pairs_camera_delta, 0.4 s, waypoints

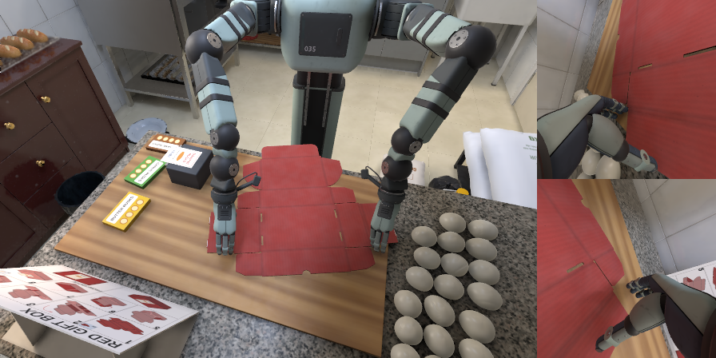R -108 150 817, -12 57 81, 7 82 -56, 81, tips 13 -11 103, 18 89 104, 4 90 105, -11 90 102. L 313 147 840, 31 60 74, 49 -77 42, 81, tips 13 10 103, 17 -83 105, 4 -91 105, -11 -90 102. Base. Camera 1514, -2 -67 -75

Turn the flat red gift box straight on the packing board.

R: position x=+1 y=+21 z=+17 rotation rx=-0.8 ry=+0.1 rz=+0.0 thumb thumb_x=+0 thumb_y=+0 thumb_z=+0 index index_x=+0 index_y=+0 index_z=+0 middle middle_x=+0 middle_y=+1 middle_z=+0 ring ring_x=+0 ring_y=+0 ring_z=+0 | L: position x=+2 y=+0 z=+3 rotation rx=+0.6 ry=+0.3 rz=-0.3 thumb thumb_x=+0 thumb_y=+0 thumb_z=+0 index index_x=+1 index_y=+7 index_z=+1 middle middle_x=-1 middle_y=+0 middle_z=+0 ring ring_x=+0 ring_y=-1 ring_z=-1 | base forward=+0 left=+0 turn_left=+0.0
